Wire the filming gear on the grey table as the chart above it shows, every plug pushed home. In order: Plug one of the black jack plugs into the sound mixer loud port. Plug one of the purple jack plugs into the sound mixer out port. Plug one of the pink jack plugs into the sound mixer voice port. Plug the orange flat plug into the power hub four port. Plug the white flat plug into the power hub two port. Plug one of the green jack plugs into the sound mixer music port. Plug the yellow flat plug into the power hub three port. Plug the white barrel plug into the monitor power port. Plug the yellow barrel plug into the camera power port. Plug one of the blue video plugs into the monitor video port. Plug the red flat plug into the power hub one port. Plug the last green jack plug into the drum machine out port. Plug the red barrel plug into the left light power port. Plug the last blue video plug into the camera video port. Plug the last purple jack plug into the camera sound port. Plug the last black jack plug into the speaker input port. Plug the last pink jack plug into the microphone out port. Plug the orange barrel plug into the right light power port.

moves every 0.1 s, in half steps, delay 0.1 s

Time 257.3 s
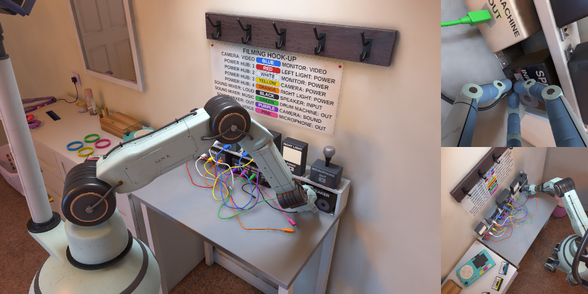C530 R573703492542564565590461479008t500487646i506504644m487506646e499591438

Rt500508496i494497497m511493494
R502500501t500513493i489494493m517489489
R503500502t500515492i488493492m519487487
R504500505m519487487
R505500506i491495493
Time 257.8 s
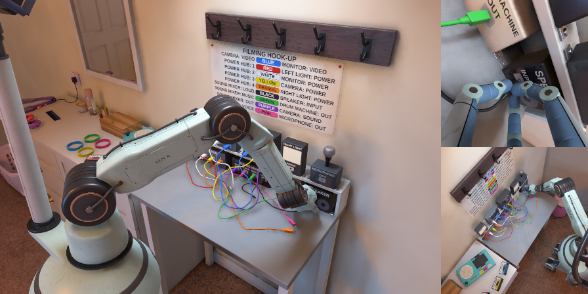C530 R573702492542563565590461479002t500488645i502501641m489507646e499591438

R507502508
R507502511i492495494
R509502512
R509502512
R510502513
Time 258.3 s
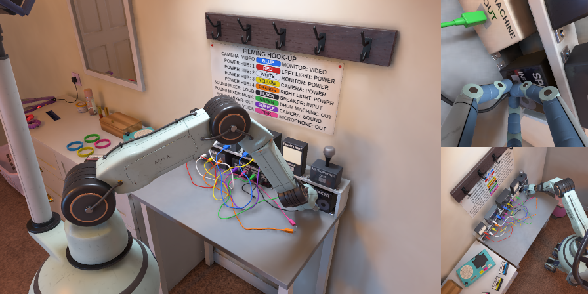C530 R574702493542564564590461479002t500488645i501500640m488506646e499592439

R510502513t500515492i493496496
hold
hold
R504502505t500512494i496498497m515491491
R500502500t500504498i499499499m505497497
